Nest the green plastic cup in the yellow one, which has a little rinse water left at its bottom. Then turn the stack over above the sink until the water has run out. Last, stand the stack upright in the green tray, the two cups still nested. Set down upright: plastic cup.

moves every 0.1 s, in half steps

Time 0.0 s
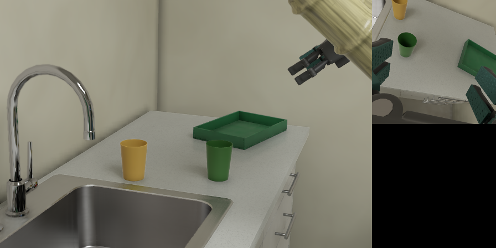C516 R577575654431562537540490591112e545506541

hold
R500502500
R500508502496502498500e502496502
R498520504490504496500e508490504
R496532508486506494500e512486508
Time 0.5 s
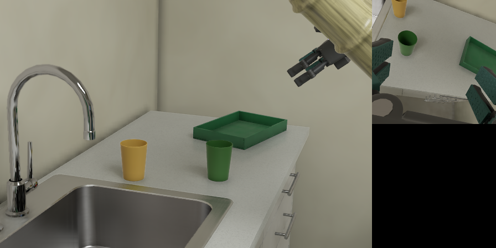C516 R576577655432564536541493591112e546505542

R494544510482510490500e516482512
R492556510478512488500e520474514
R488564510476512486500e524470516
R486570508474512482500e528470518
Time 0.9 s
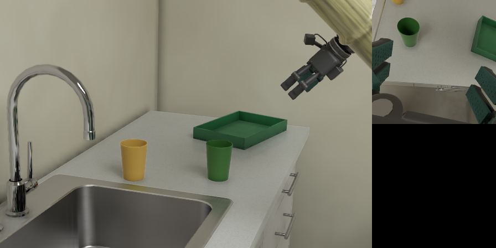C516 R574589657441575530548504587112e550500545

R480570504474514480500e532466518
R472568500478514480500e536462516
R466566498482512478500e538462518
R460560496486510480500e540464518
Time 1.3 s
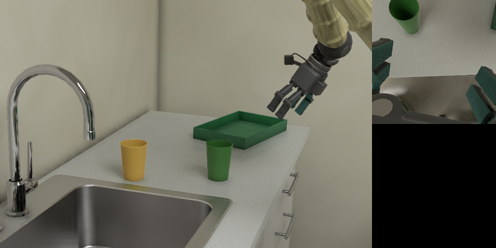C516 R568606658456587520558511581112e558492550

R450552494490508482500e544464518
R442542490494506484500e544462518
R434530490500504486500e544464516
R430520488504504492500e544466516
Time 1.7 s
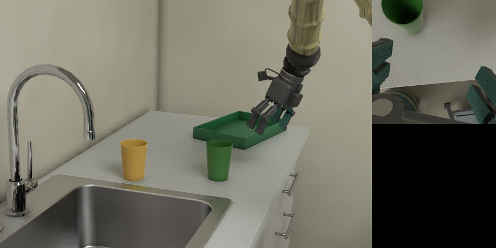C516 R556616656468593518563507577112e568484554

R428512487506504496500e544470516
R430500486508502498500e542472514
R432494486508500502500e538476514
R438490486508500504500e534480514
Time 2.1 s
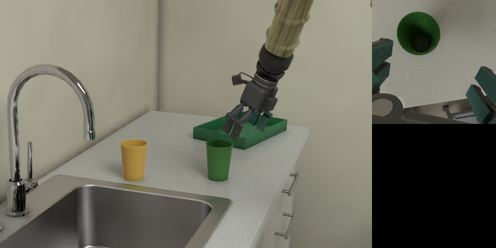C516 R540617654470593524565501576112e576478556

R450490488506500504500e528484512
R462488490504500504500e522486510
R476492492504500504500e516490508
R490496496e512494506
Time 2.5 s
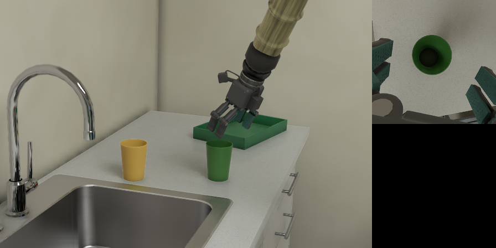C516 R531615652468591528565500576112e580476557

R498500498e506498506
Re502500504
hold
R500498500500500500486
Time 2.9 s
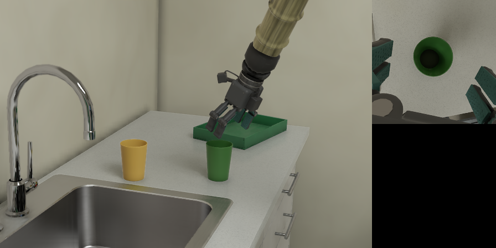C516 R530615651468591528565500576112e581475558

R498504502
R496512502
R492526506
R488538510
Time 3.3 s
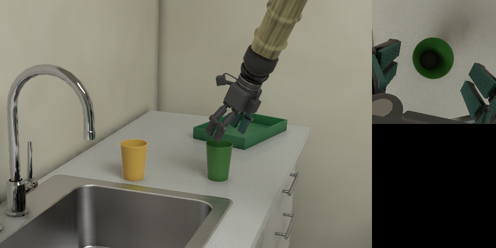C516 R530618652468591528565500576098e580476561

R484546514
R484546514
R488538510e500510560
R492526506e504506546
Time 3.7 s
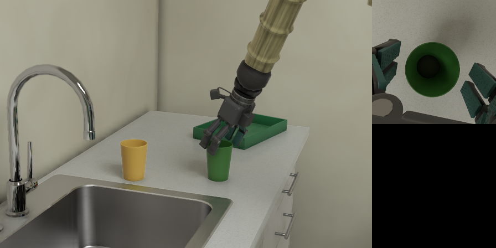C516 R526628655468591528565500576098e578479574

R496512502e504504528
Re504500512
hold
hold
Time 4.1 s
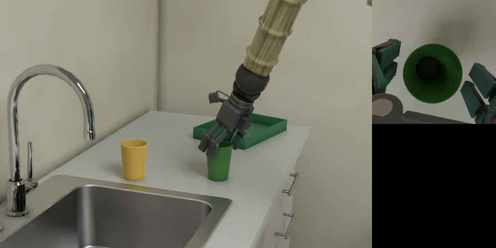C516 R526629656468591528565500576098e579479578

R500500500498500500470
hold
hold
hold
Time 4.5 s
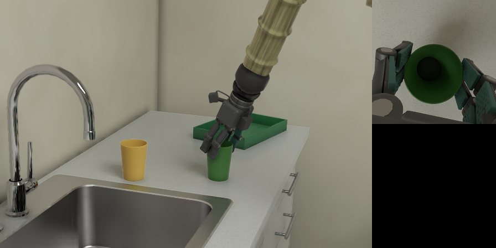C516 R526629656468591527565500576071e578479577

hold
hold
hold
R500492498
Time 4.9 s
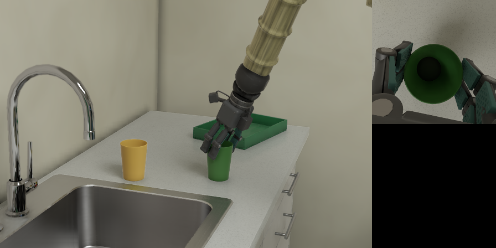C516 R526629656468591527565500576071e578479577

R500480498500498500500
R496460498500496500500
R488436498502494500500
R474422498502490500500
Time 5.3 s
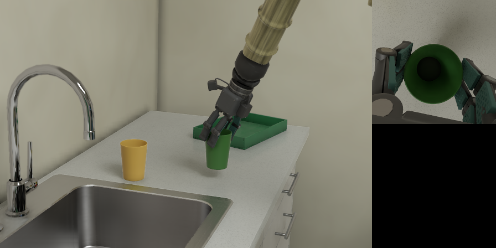C516 R524619656467591526562500579071e576479567

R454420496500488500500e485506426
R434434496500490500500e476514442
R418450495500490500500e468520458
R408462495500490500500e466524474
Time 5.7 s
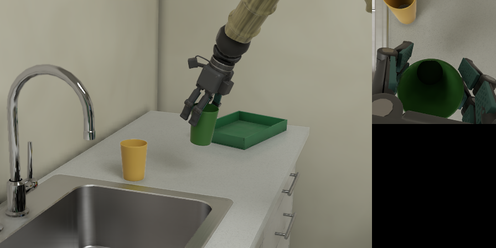C516 R508605655465591523555500583069e571481553

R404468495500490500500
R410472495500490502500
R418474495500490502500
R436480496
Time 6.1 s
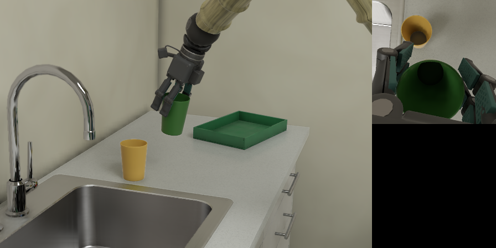C516 R489600654464591520549500587069e563488550

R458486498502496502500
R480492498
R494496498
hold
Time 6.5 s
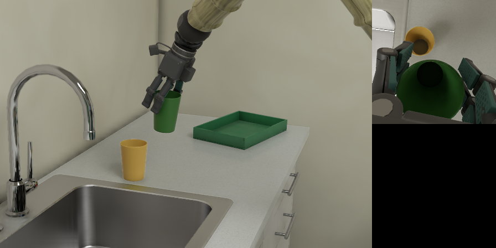C516 R485598653463591520548500588069e561490549

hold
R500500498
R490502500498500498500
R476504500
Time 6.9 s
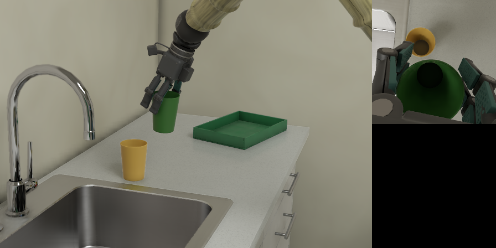C516 R483599654463591520548501588069e560490550

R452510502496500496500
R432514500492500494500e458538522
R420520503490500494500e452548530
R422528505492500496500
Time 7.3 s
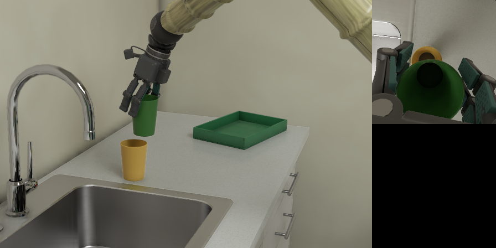C516 R468603654467594514548504588069e551499554

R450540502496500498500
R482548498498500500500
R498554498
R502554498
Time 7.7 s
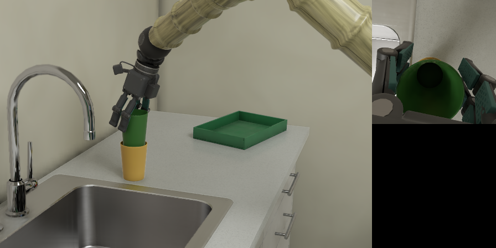C516 R463614654468594512548505587069e545507557

R502550500
R500536500
R500522498
R502514498
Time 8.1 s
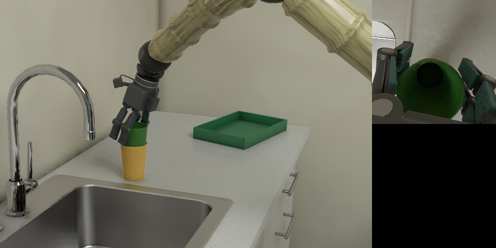C516 R463621654468594513548505587069e542509559

R500508498
R500506498
hold
hold
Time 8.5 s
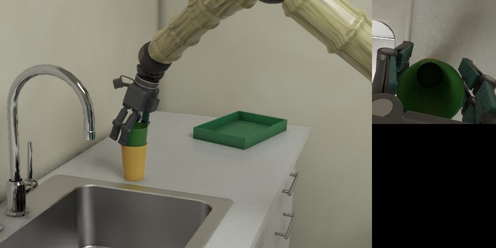C516 R464621654468594513548504588069e542510559

R500500500500500500500
hold
hold
hold
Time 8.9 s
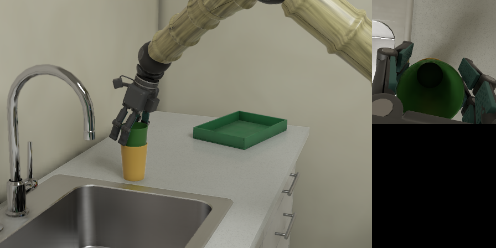C516 R464621654468594513548504588069e542510559

R500500500500500500519
hold
hold
hold
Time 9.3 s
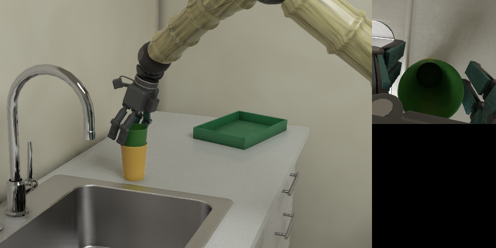C516 R463622654468594513548504588088e542510559

hold
R502502498500500502500
R502506498502500504500
R504504498506500508500
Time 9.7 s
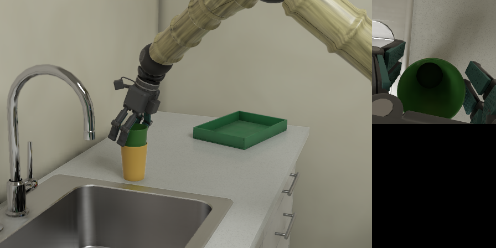C516 R464623654466593515548504588088e542509559

R508502496510500512500
R508500496512500514500
R510500496512502514500
R508500496508502510500
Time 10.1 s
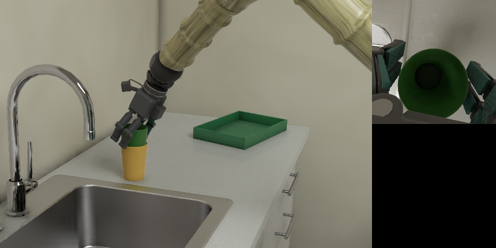C516 R466623654457588523549501587088e547504559

R506500498506500506500
hold
hold
hold
R498502500
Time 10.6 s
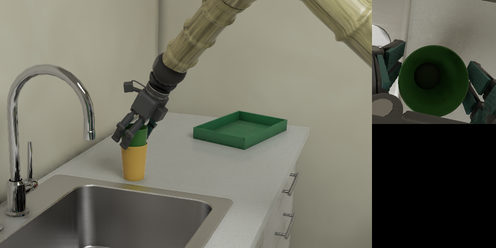C516 R466623653456586524548500588088e549502560

hold
hold
R500500500
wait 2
R502498500
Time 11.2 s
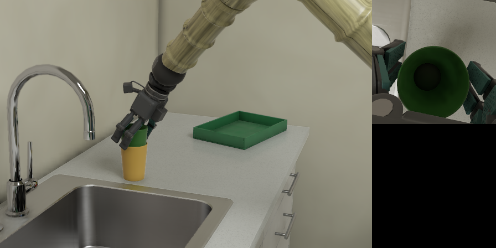C516 R466623654456586524548500588088e549502561

R502496498
R502496498
hold
hold
R500500500500502500477
